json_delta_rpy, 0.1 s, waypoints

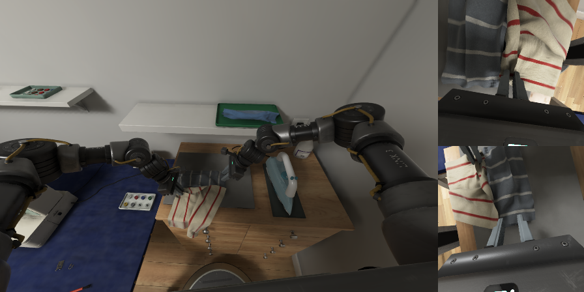R 516 -66 938, 10 49 -86, 99 -15 3, 28. L 479 143 888, -4 -34 -94, -99 15 -1, 9. Base. Head -5 45. Camera 130 -7 1526, 70 -6 -71, -9 -100 0

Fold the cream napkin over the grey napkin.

{"right": {"position": {"x": 0.3, "y": 0.2, "z": -1.2}}, "left": {"position": {"x": 3.0, "y": 0.8, "z": 1.3}, "rotation": {"roll": -0.3, "pitch": 0.1, "yaw": 0.3}, "grip": 0.06}, "head": {"pan": 0.5, "tilt": 0.0}}
